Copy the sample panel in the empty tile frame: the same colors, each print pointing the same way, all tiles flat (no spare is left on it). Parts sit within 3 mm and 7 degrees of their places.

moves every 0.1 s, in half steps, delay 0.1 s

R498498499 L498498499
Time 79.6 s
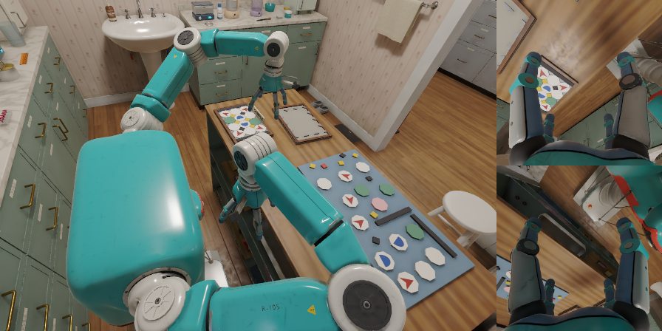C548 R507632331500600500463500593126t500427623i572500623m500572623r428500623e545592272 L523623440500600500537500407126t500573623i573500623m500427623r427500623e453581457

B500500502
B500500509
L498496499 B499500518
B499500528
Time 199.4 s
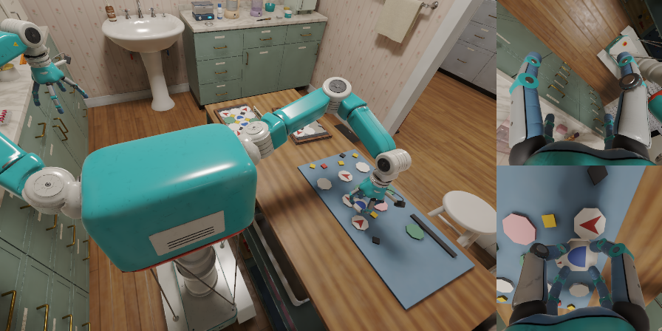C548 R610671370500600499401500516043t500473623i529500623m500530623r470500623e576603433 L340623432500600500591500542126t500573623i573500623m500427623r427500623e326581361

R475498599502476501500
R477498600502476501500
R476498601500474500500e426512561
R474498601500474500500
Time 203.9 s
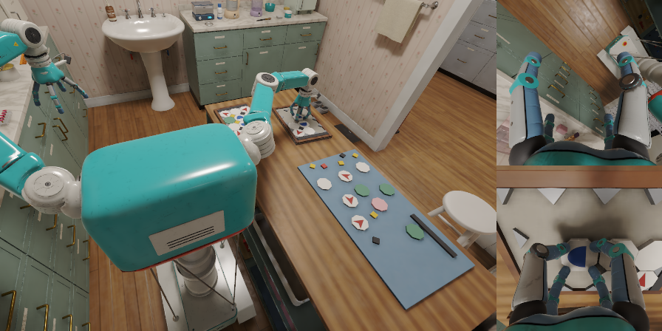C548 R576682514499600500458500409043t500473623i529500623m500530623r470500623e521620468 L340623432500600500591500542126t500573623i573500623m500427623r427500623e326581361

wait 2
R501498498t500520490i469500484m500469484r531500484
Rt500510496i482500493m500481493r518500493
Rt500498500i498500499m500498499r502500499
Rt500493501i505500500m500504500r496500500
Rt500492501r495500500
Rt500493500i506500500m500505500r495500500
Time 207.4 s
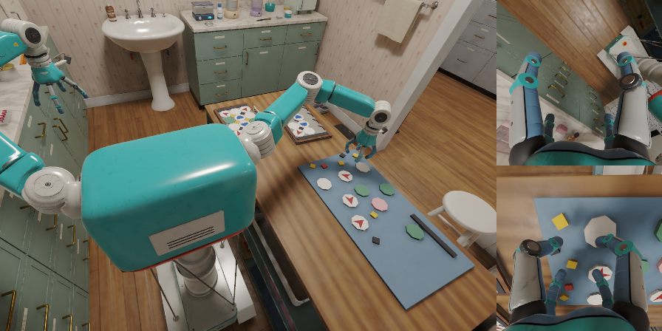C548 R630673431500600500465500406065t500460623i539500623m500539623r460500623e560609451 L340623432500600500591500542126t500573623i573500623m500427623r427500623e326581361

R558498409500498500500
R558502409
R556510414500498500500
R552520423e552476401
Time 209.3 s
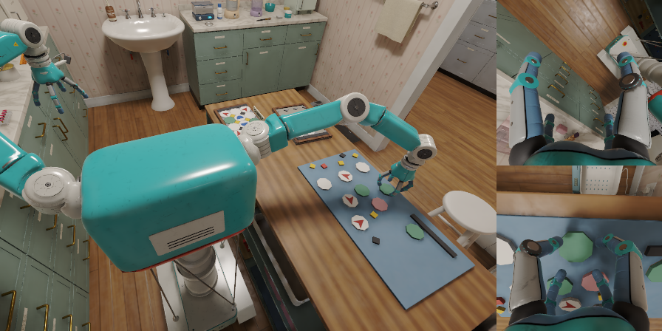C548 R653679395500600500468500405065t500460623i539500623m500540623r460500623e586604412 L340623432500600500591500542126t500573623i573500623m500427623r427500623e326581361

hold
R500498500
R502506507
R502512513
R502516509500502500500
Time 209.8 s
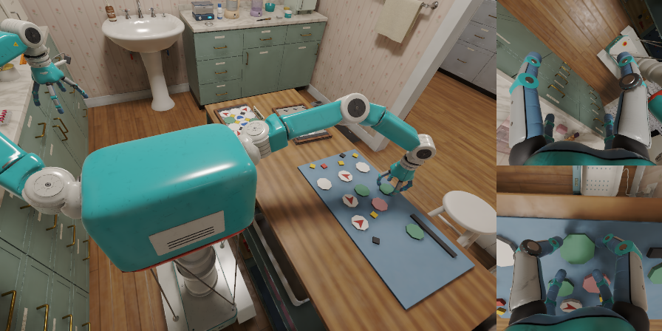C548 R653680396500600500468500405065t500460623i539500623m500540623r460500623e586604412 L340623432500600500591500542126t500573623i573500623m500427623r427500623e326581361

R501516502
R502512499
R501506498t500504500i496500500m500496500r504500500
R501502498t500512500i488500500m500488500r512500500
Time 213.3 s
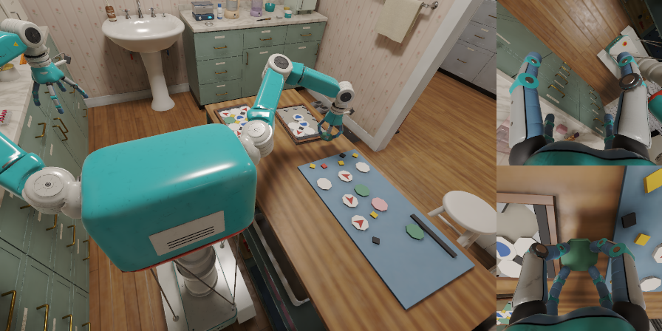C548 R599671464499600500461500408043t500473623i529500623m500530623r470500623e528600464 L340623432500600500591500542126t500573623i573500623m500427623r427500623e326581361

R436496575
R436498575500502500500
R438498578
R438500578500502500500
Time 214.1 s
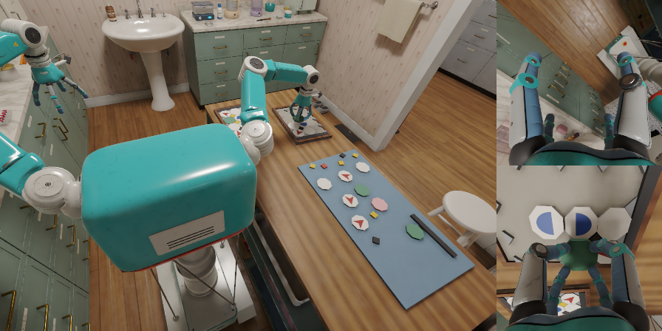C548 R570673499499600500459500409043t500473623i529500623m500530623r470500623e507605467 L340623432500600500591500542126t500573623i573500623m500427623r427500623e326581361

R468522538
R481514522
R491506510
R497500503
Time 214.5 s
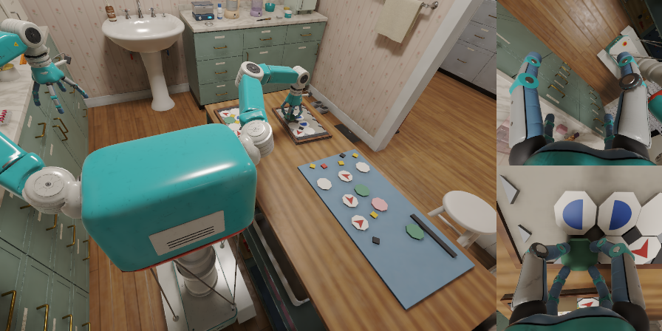C548 R563678508499600500458500409043t500473623i529500623m500530623r470500623e504610467 L340623432500600500591500542126t500573623i573500623m500427623r427500623e326581361

R500498500
R501498498500502500500
hold
hold
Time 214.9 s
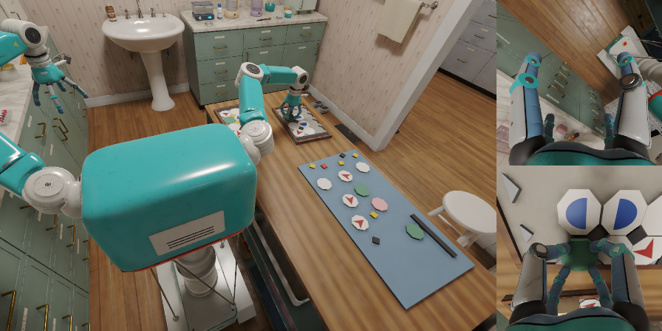C548 R562679509499600500458500409043t500473623i529500623m500530623r470500623e504611467 L340623432500600500591500542126t500573623i573500623m500427623r427500623e326581361

hold
hold
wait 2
R502494499
hold
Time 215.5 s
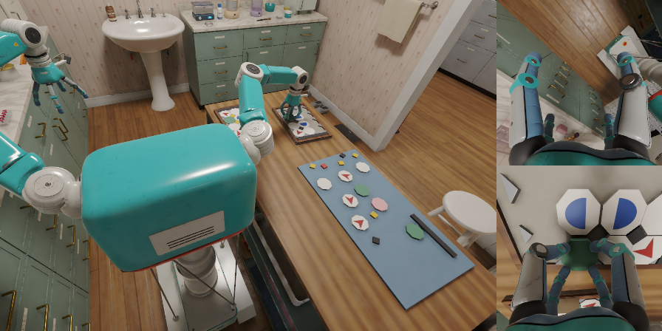C548 R562679509499600500457500410043t500473623i529500623m500530623r470500623e504611467 L340623432500600500591500542126t500573623i573500623m500427623r427500623e326581361

hold
hold
R501500498
R501504498
R501508498
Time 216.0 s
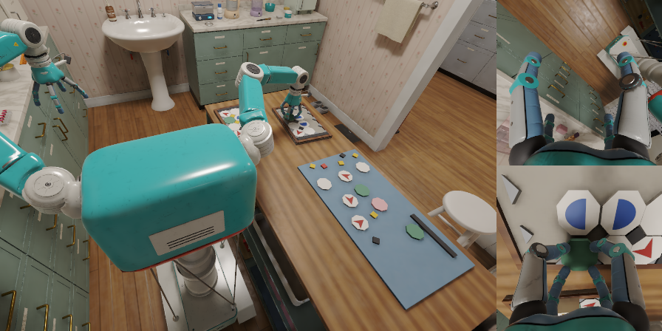C548 R563679509499600500457500410043t500473623i529500623m500530623r470500623e504611467 L340623432500600500591500542126t500573623i573500623m500427623r427500623e326581361

R501508498
R501506498
R501506498
R500506500
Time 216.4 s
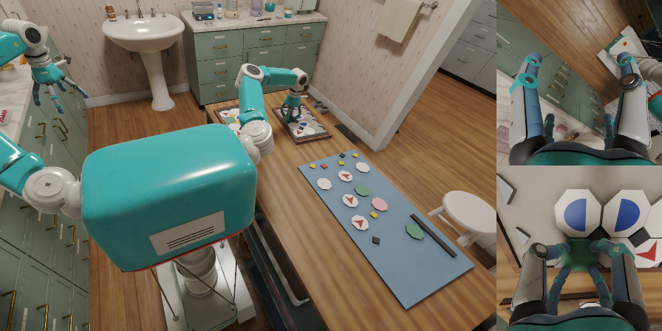C548 R563681509499600500457500410043t500473623i529500623m500530623r470500623e505612468 L340623432500600500591500542126t500573623i573500623m500427623r427500623e326581361

R500504500
R501502498
hold
hold
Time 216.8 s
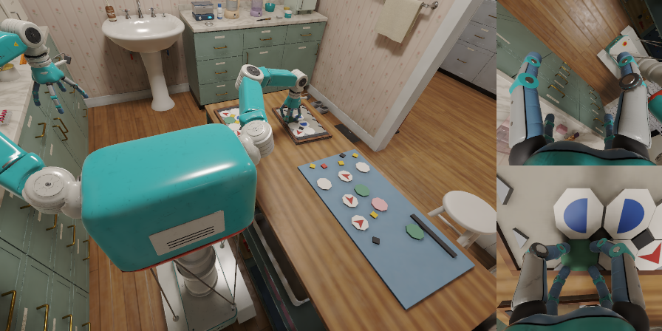C548 R563682509499600500457500410043t500473623i529500623m500530623r470500623e505613468 L340623432500600500591500542126t500573623i573500623m500427623r427500623e326581361

hold
R501498498t500519491i470500485m500470485r530500485
Rt500509496i483500493m500482493r517500493
Rt500498500i498500499m500498499r502500499
Rt500493501i504500500m500504500r496500500
Rt500492501i505500500m500505500r495500500
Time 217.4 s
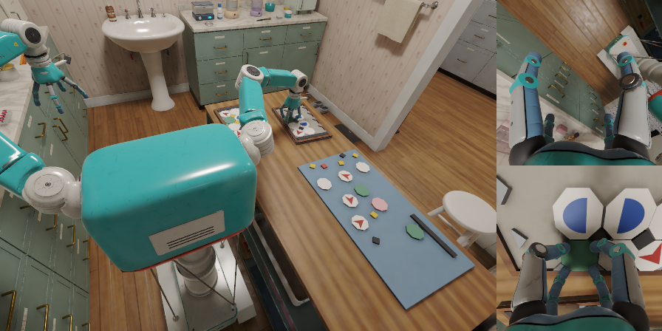C548 R562683509499600500457500410044t500473622i530500623m500530623r470500623e505613468 L340623432500600500591500542126t500573623i573500623m500427623r427500623e326581361

Ri506500500
Rt500498500i503500500m500503500r497500500
Ri501500500m500501500r499500500
hold
hold
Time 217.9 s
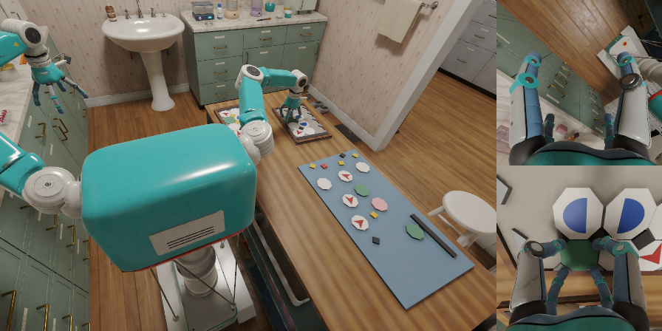C548 R562683509499600500457500410055t500466623i534500623m500534623r466500623e505613468 L340623432500600500591500542126t500573623i573500623m500427623r427500623e326581361

R501484498
R501472496
R508462479500502500500
R518456461500504500500t500504500i496500500m500495500r504500500
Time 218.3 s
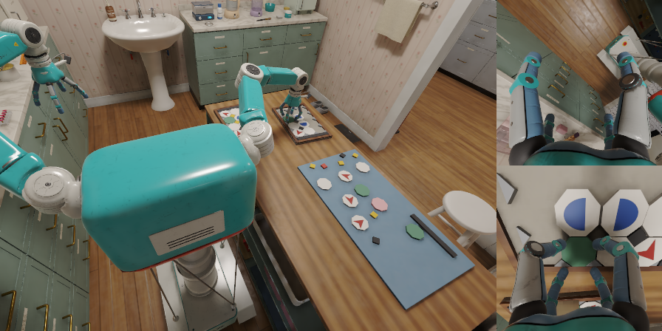C548 R563679508499600500457500410055t500466623i534500623m500534623r466500623e504611468 L340623432500600500591500542126t500573623i573500623m500427623r427500623e326581361

R528462440500506500500t500512500i488500500m500488500r512500500
R538474421500506500500m500488500
R541486410500508500500t500503499i496500499m500495499r504500499
R543494404500508500500t500510496i485500494m500484494r515500494
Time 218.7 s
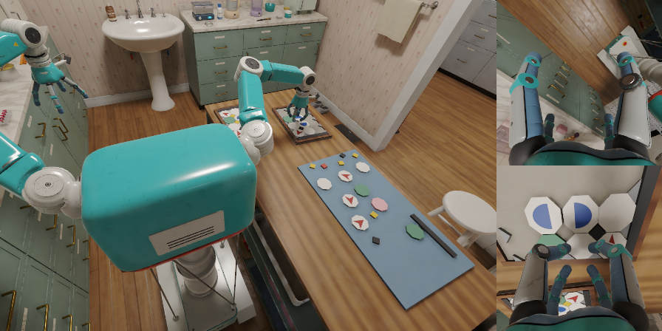C548 R569673494500600500453500412035t500476623i525500623m500525623r475500623e503605466 L340623432500600500591500542126t500573623i573500623m500427623r427500623e326581361

R543496404500508500500t500503499i496500499m500496499r503500499
R545496405500508500500t500511496i486500495m500486494r514500495
R544498407498508499500t500514494i481500491m500481490r519500491
R544498407498508499500t500498501i501500501m500501501r499500501
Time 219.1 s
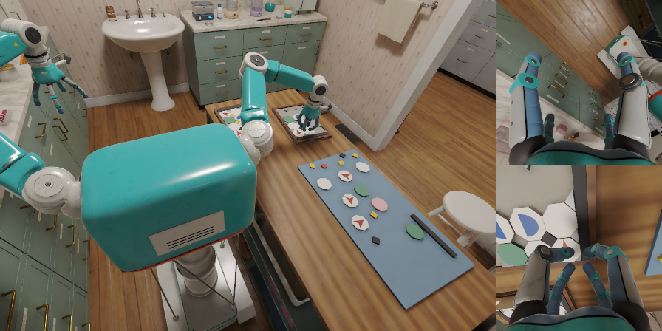C548 R579672473500600501448500415018t500483620i516500620m500515620r484500620e508601466 L340623432500600500591500542126t500573623i573500623m500427623r427500623e326581362

R545498405500506500500t500492504i510500505m500511505r491500505
R545496405500506500500
R543496404500508500500
R542498406500508500500i503500501
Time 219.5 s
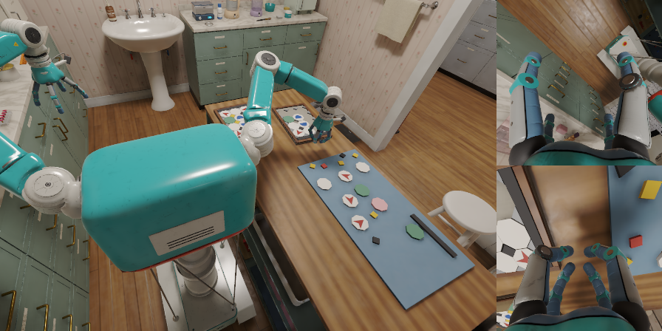C548 R588672452500600500443500418027t500479623i520500622m500520622r481500622e518598465 L340623432500600500591500542126t500573623i573500623m500427623r427500623e326581362

R544498407500508500500
R547498405498508499500
R545498405498508499500
R543498404500508500500
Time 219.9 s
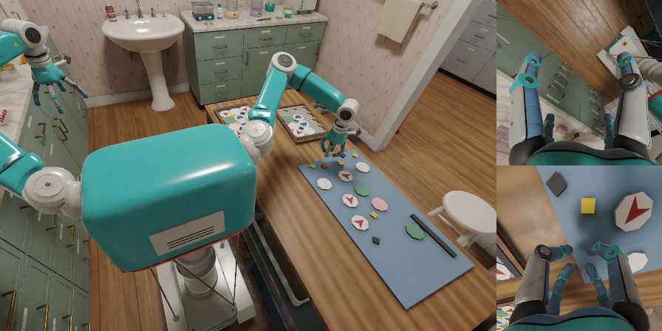C548 R598672431500600500438500421030t500478623i521500623m500522623r479500623e533597462 L340623432500600500591500542126t500573623i573500623m500427623r427500623e326581362

R542498406500508500500
R544496407500508500500
R545496405500508500500
R545498405500506500500
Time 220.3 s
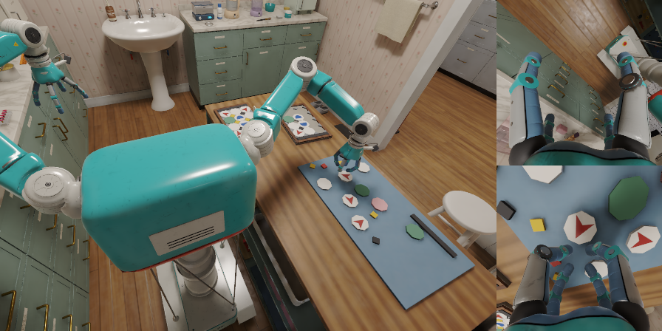C548 R607672410500600500433500425030t500478623i521500623m500522623r479500623e551597454 L340623432500600500591500542126t500573623i573500623m500427623r427500623e326581362

R544498407500506500500
R544498407500508500500
R543498404499508498500
R542500406499508498500
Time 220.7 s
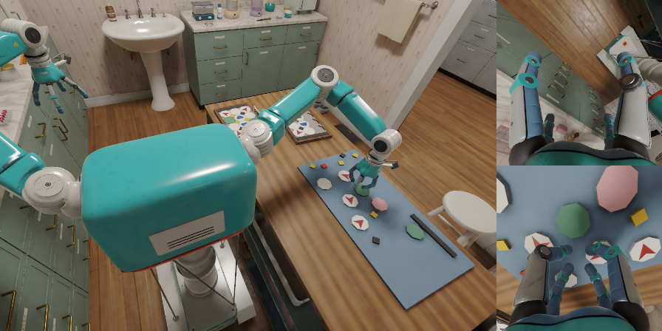C548 R617672389499600500429500429030t500478623i521500623m500522623r479500623e567598441 L340623432500600500591500542126t500573623i573500623m500427623r427500623e326581362

R541510412500508500500
R538522420500508500500
R529526436500508500500
R522522454500506500500
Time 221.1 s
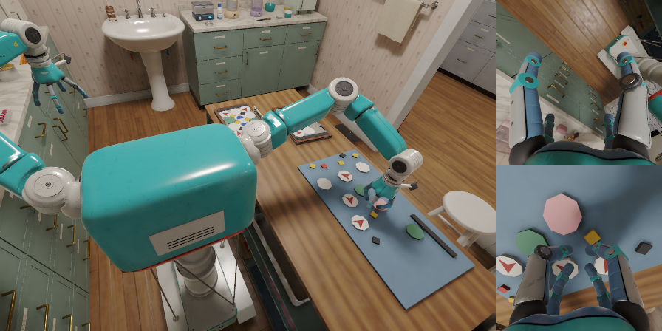C548 R625676370500600500425500434030t500478623i521500623m500522623r479500623e579600425 L340623432500600500591500542126t500573623i573500623m500427623r427500623e326581362

R515514471
R507508483498502499500
hold
hold
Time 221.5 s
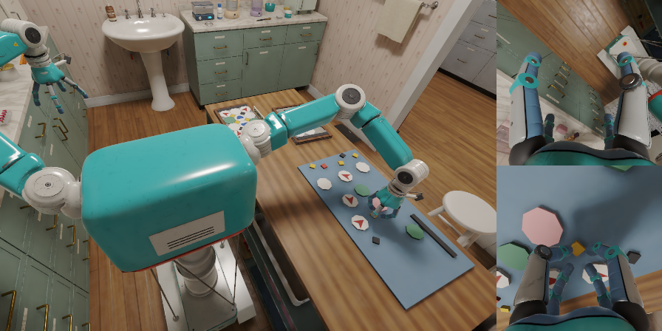C548 R627679364499600500423499436030t500478623i521500623m500522623r479500623e583601417 L340623432500600500591500542126t500573623i573500623m500427623r427500623e326581362

hold
hold
R501498498
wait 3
R503508503
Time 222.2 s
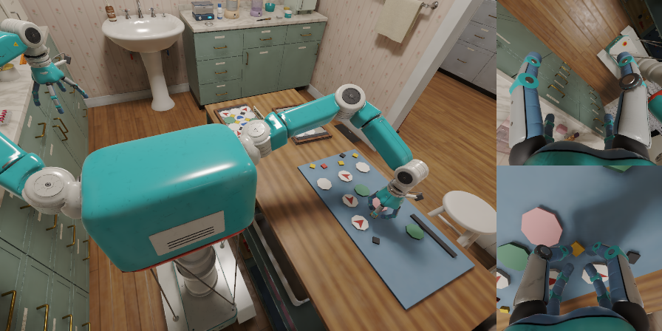C548 R627679364500600500423499436030t500478623i521500623m500522623r479500623e583601417 L340623432500600500591500542126t500573623i573500623m500427623r427500623e326581361

R505516506502502499500
R503518505
R501516502500500500500t500504500i496500500m500497500r504500500
R500512500t500505500m500496500r505500500
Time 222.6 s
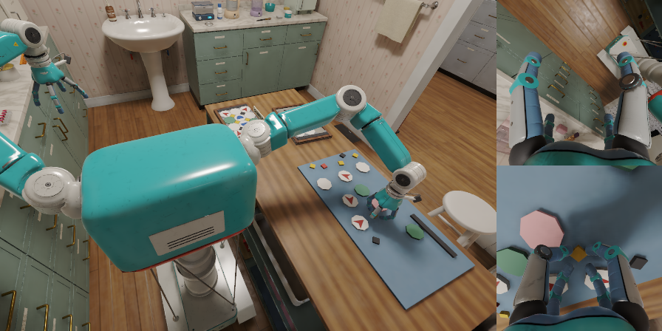C548 R628682365500600500423500436030t500478623i521500623m500522623r479500623e584601416 L340623432500600500591500542126t500573623i573500623m500427623r427500623e326581361

Ri495500500
R501500498t500505500i495500500m500496500r505500500
R501500498t500505500i495500500m500496500r505500500
Ri495500500m500496500r505500500
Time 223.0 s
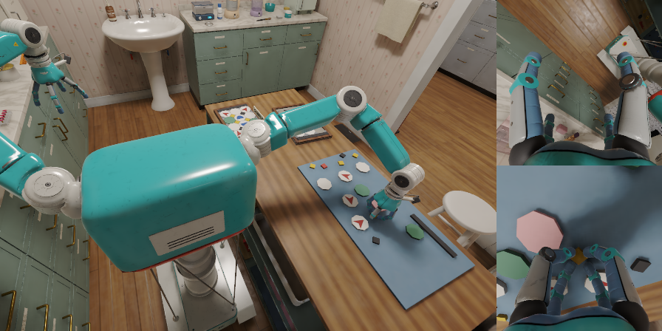C548 R628684365500600500423500436020t500484623i516500623m500518623r484500623e584601416 L340623432500600500591500542126t500573623i573500623m500427623r427500623e326581361

R500500500t500503500i495500500m500496500r501500500
Rt500499500i495500500m500496501
R501502498i500500499m500496500
hold
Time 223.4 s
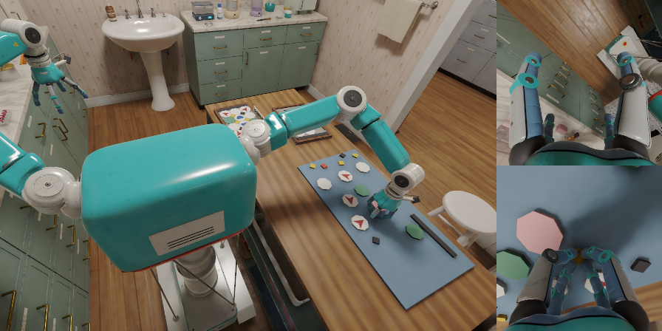C548 R628684365500600500423500436015t500486623i513500624m500514624r485500624e584601416 L340623432500600500591500542126t500573623i573500623m500427623r427500623e326581361

Rt500508497i490500495m500492496r511500495
Rm500493496
Rm500492495
Ri490500495m500492495r510500495
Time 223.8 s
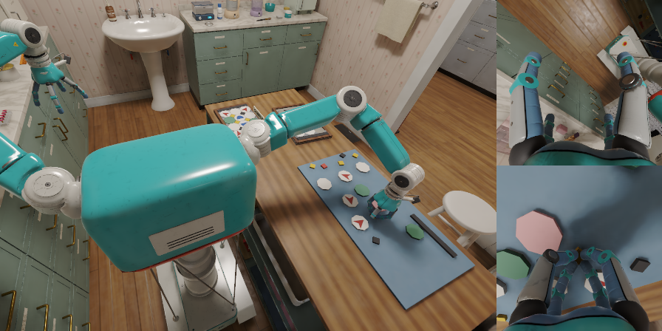C548 R628684365500600500423500436009t500489622i511500623m500511623r487500623e584601415 L340623432500600500591500542126t500573623i573500623m500427623r427500623e326581361

R500492500t500506497i489500495m500491495r511500495
R499478504t500507496i487500493m500490494r513500493
R492464519500498500500t500508496i486500493m500489494r514500493
R484458539500494500500t500509495i485500492m500487493r515500492
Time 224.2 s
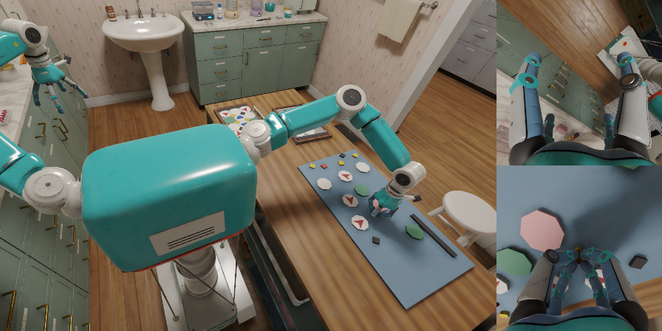C548 R628681366500600500423500436009t500489622i511500623m500511622r487500623e583601417 L340623432500600500591500542126t500573623i573500623m500427623r427500623e326581361

R476464562500492500500i484500491m500486492r517500491
R467474578500492500500t500510494i482500490m500485491r518500490
R461486591502492501500t500511493i482500489m500484490r519500489
R462494595502492501500e443496575
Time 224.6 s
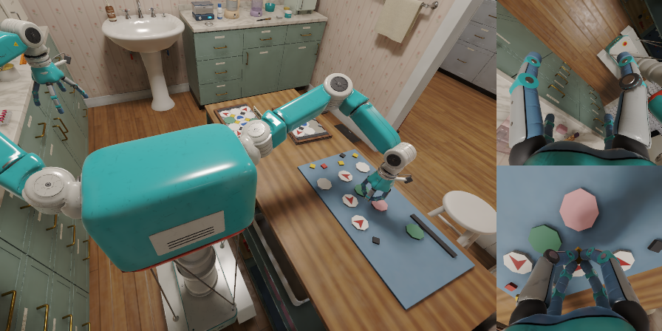C548 R622674381500600500427500432009t500489622i511500623m500511622r487500623e576599430 L340623432500600500591500542126t500573623i573500623m500427623r427500623e326581361

R461496597500492500500
R459498596499492502500
R459498596499492502500
R462498595500492500500
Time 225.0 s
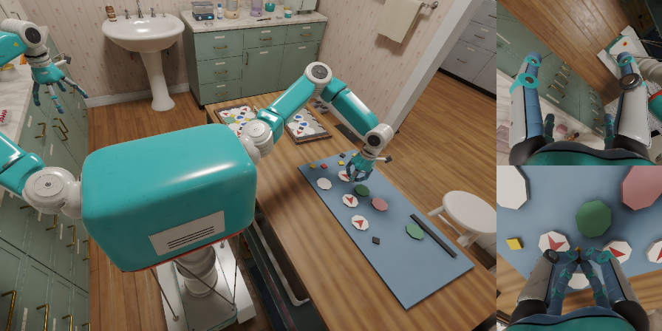C548 R613674403500600500431500427009t500489622i511500623m500511622r487500623e562598446 L340623432500600500591500542126t500573623i573500623m500427623r427500623e326581361

R462498595502492501500
R459498596502492501500
R461496597500492500500
R462496595499492502500
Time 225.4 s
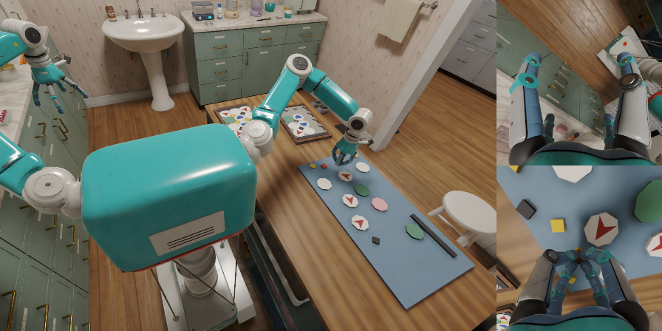C548 R604674425500600500436501423009t500489622i511500623m500511622r487500623e546596456 L340623432500600500591500542126t500573623i573500623m500427623r427500623e326581361

R462498595501492502500
R460498594502492501500
R462496595500490500500
R462498595500490500500
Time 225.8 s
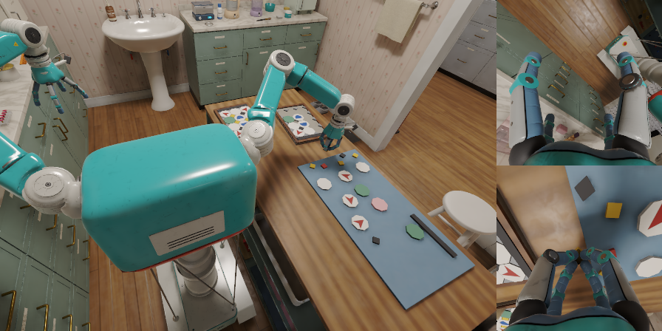C548 R596674446500600500441500419009t500489622i511500623m500511622r487500623e531596462 L340623432500600500591500542126t500573623i573500623m500427623r427500623e326581361

R462498595500492500500
R460498594500492500500
R462498595500492500500
R461498597502492501500
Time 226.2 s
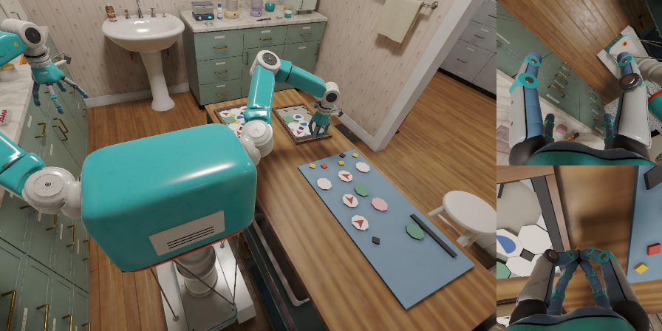C548 R587674468500600500447500415009t500489622i511500623m500511622r487500623e518598465 L340623432500600500591500542126t500573623i573500623m500427623r427500623e326581361

R462496595502492501500
R462498593500492500500
R463504589500492500500
R466512582502492501500
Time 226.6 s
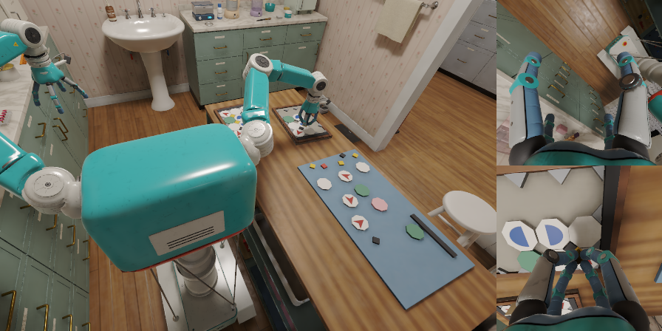C548 R578674489500600500452500412009t500489622i511500623m500511622r487500623e512602466 L340623432500600500591500542126t500573623i573500623m500427623r427500623e326581361

R473516565502492501500
R480518546500492500500
R490514528
R495506515502498501500
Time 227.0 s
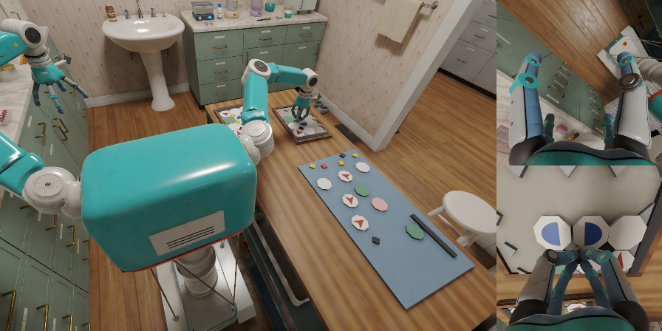C548 R573678503500600500457500410009t500489622i511500623m500511622r487500623e511607467 L340623432500600500591500542126t500573623i573500623m500427623r427500623e326581361

R498500506
hold
hold
hold
hold
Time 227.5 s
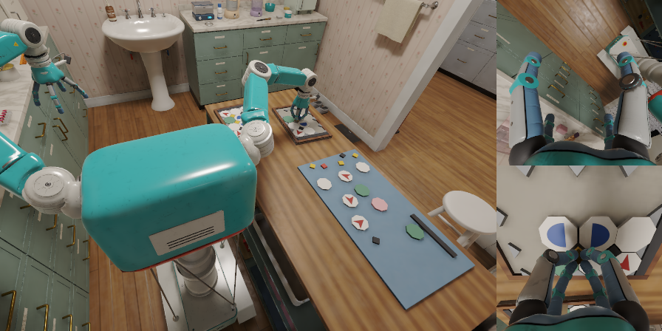C548 R572678504500600501458500409009t500489622i511500623m500511622r487500623e511608468 L340623432500600500591500542126t500573623i573500623m500427623r427500623e326581361

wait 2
R501500498
R499504498
R499508498
R501508498
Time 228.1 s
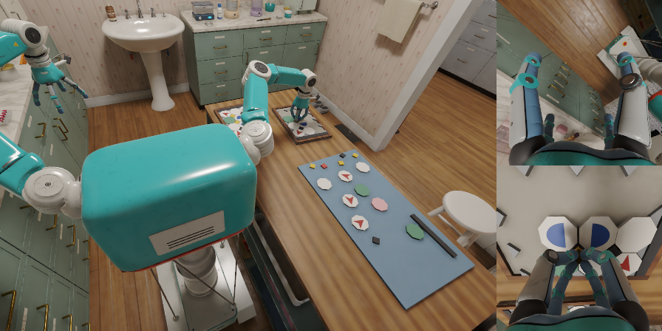C548 R572679504499600501458500409009t500489622i511500623m500511622r487500623e511609468 L340623432500600500591500542126t500573623i573500623m500427623r427500623e326581361

R501508498
R501506498
R501506498
R501504498
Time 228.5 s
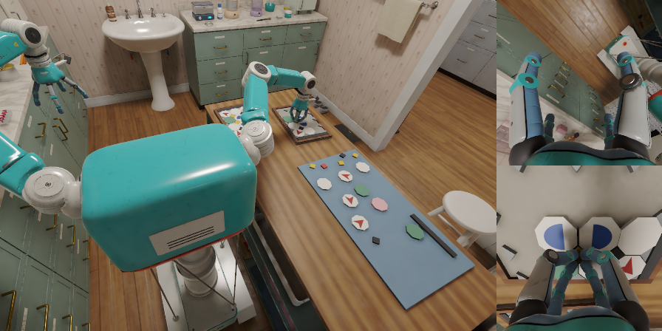C548 R572681504499600501458500409009t500489622i511500623m500511622r487500623e511610468 L340623432500600500591500542126t500573623i573500623m500427623r427500623e326581361

hold
hold
Rt500511494
R500494500t500509495i485500491m500487492r516500491
R500488500t500503498i493500496m500494497r508500496
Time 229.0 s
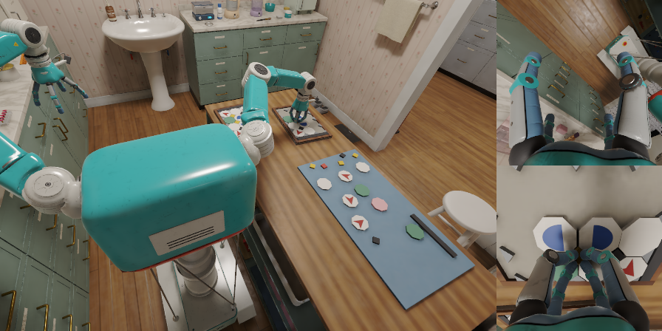C548 R572682504499600501458500409009t500489622i511500623m500511622r487500623e511611468 L340623432500600500591500542126t500573623i573500623m500427623r427500623e326581361

R501484498t500495500i504500499m500504500r498500499
R501480498t500492501i508500500m500508501r494500500
R501478498t500491501i509500500m500509501r493500500
R501470498t500495501i507500501m500506501r495500501
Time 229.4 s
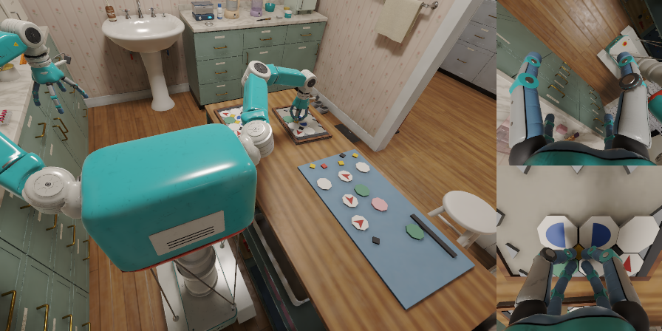C548 R572679504500600501458500409018t500484623i515500622m500515622r485500622e511609468 L340623432500600500591500542126t500573623i573500623m500427623r427500623e326581361

R501464498t500499500i503500500
R501474498
Ri499500500
hold
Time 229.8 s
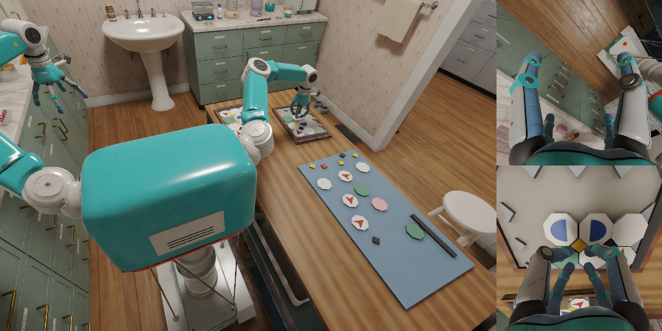C548 R572674504500600501458500409025t500481623i519500623m500519623r481500623e511606467 L340623432500600500591500542126t500573623i573500623m500427623r427500623e326581361

hold
R501496498
B493500500
B482500500
B471500501
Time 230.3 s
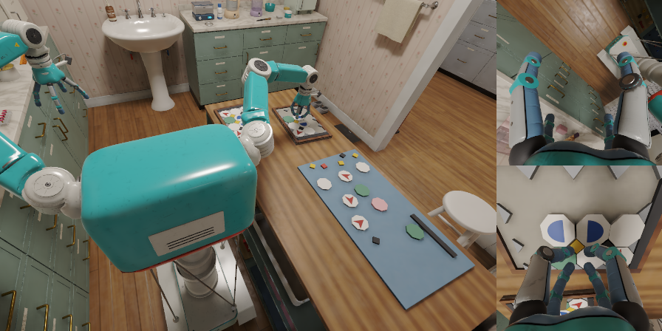C548 R573674502500600500457500410025t500481623i518500623m500519623r481500623e512606466 L341623431501600499591500542126t500573623i573500623m500427623r427500623e327581361

B460499503
B451499503
B444499502
B439499501
